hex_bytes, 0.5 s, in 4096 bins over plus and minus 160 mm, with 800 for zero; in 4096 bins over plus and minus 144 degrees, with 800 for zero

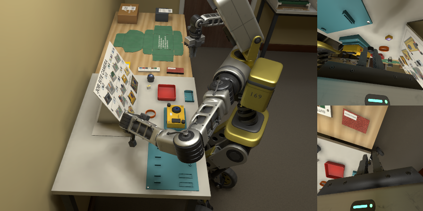R 231 819 1371, 0 100 0, 86 0 52, 14. L -4 871 834, 40 71 59, -82 -1 57, 17. Base. Camera 942, 3 67 74, 100 -4 0

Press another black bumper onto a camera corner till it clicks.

800800800800800800DF65305E6A28860800861FFC800800800
